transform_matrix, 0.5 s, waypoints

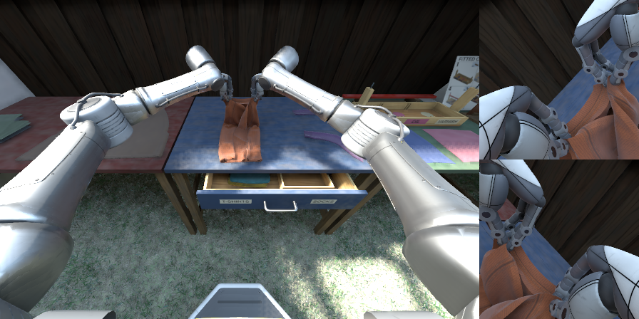R 864 -75 969, 16 7 -98, 91 37 18, 0, tips 19 51 130, 20 64 135, 7 59 134, -11 57 131. L 864 61 968, 16 -7 -99, -91 37 -17, 0, tips 19 -52 131, 27 -61 136, 7 -58 135, -11 -53 131. Base. Head 0 45. Camera 139 0 1302, 70 0 -71, 0 -100 0
right matrix: -0.372 0.914 0.162 0.864 0.928 0.365 0.070 -0.075 0.004 0.176 -0.984 0.969; gripper: 0.000; thumb: 0.019 0.051 0.130; index: 0.020 0.064 0.135; middle: 0.007 0.059 0.134; ring: -0.011 0.057 0.131
left matrix: -0.377 -0.913 0.156 0.864 -0.926 0.371 -0.069 0.061 0.005 -0.171 -0.985 0.968; gripper: 0.000; thumb: 0.019 -0.052 0.131; index: 0.027 -0.061 0.136; middle: 0.007 -0.058 0.135; ring: -0.011 -0.053 0.131
base: 0.000 0.000 0.000
head: 0.002 0.786

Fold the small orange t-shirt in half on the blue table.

right matrix: -0.371 0.905 0.206 0.847 0.928 0.362 0.082 -0.074 0.000 0.222 -0.975 0.988; thumb: 0.022 0.078 0.114; index: 0.021 0.039 0.125; middle: 0.006 0.049 0.129
left matrix: -0.377 -0.904 0.200 0.846 -0.926 0.368 -0.082 0.063 0.000 -0.216 -0.976 0.988; thumb: 0.022 -0.081 0.113; index: 0.021 -0.036 0.124; middle: 0.006 -0.047 0.129
head: -0.001 0.784
